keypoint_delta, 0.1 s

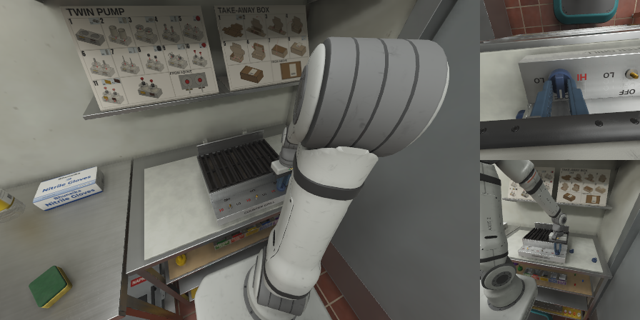R 172 534 433, 0 100 0, -92 0 -39, 21. Base. Camera 1542, 0 68 73, 100 0 0

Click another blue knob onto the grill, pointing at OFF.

R501491500504500502494499498 B500500500
